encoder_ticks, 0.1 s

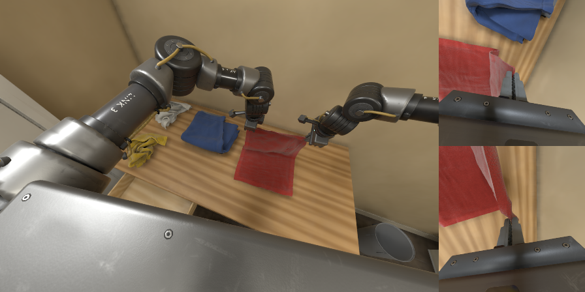R joints 97 39 -115 103 -60 -20 68, 590 -295 1008, 37 -4 -93, 92 -9 37, 4. L joints 94 -7 -112 72 -64 -11 75, 614 -33 1007, 37 -3 -93, 93 -8 37, 3. Torso joints 853. Base. Head 12 56. Camera 120 14 1536, 55 12 -83, 21 -98 0
3154,2488,734,3225,1361,1822,2819,4,3113,1969,778,2869,1315,1924,2901,3,853,0,0,2048,2184,2686

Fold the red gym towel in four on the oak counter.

3163,2477,724,3183,1383,1833,2790,0,3115,1958,770,2814,1332,1935,2863,6,850,0,0,2048,2186,2684
